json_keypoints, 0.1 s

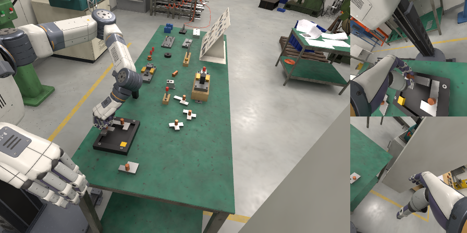R 432 -157 315, 0 0 -100, 100 0 0, 96, tips 15 -12 123, 21 106 124, 4 106 125, -13 107 122, -28 104 102. L 338 218 71, -1 -1 -100, 76 65 -2, 6, tips 15 -36 124, 23 -57 126, 6 -58 125, -10 -40 62, -19 -36 58. Camera 659 -319 677, -6 73 -68, 98 17 9
{"right": {"points": [432.5, -156.8, 435.1, 374.5, -156.8, 315.1, 490.5, -156.9, 315.1], "thumb": [14.9, -12.1, 123.1], "index": [21.1, 105.7, 124.2], "middle": [4.0, 106.3, 125.3], "ring": [-12.5, 106.7, 121.6], "little": [-28.1, 104.4, 102.2]}, "left": {"points": [339.6, 219.3, 190.7, 348.1, 226.5, 70.5, 328.0, 209.3, 70.9], "thumb": [15.0, -35.8, 123.7], "index": [23.3, -57.0, 125.5], "middle": [6.0, -57.5, 124.6], "ring": [-9.5, -40.0, 62.0], "little": [-19.4, -36.2, 58.1]}}

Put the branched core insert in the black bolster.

{"right": {"points": [432.1, -156.9, 435.2, 374.1, -156.9, 315.2, 490.1, -156.9, 315.2]}, "left": {"points": [339.4, 219.3, 177.0, 345.6, 224.4, 56.9, 330.4, 211.3, 57.2], "thumb": [17.2, -55.9, 115.9], "index": [21.9, -46.6, 121.0], "middle": [5.7, -48.8, 120.3], "ring": [-9.7, -40.2, 61.5], "little": [-18.9, -36.6, 58.1]}}
